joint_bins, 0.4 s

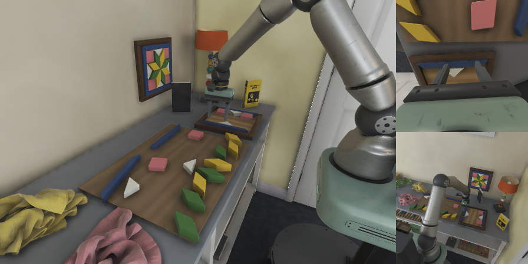R joints -3 34 -20 102 15 47 62, 548 -107 74, 0 0 -100, 100 8 0, 62. Torso joints 323. Base. Camera 246 720 446, 38 -80 -46, -90 -44 3

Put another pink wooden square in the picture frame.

101 141 131 106 127 137 160 144 128 128 128 128
